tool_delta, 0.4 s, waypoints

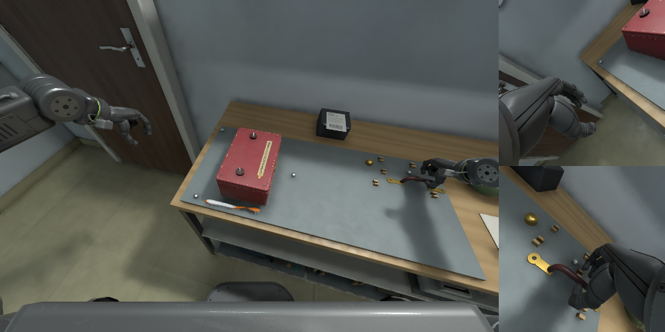R 575 493 330, -1 100 0, 27 0 96, 17, tips 14 19 90, 14 60 91, 5 36 63, -8 34 56, -18 33 50. L -320 363 393, 0 100 0, -35 0 -94, 36, tips 13 -15 104, 20 -63 106, 5 -63 105, -8 -34 55, -18 -32 50. Base. Head 0 52. Camera 1307, 0 79 61, 100 0 0

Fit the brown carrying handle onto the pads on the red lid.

R500500514500500500499t500500500m500500500r500500500l500500500 L500500500500500500501t500500500i500500500m500501500r500500500l501500499 B500500500
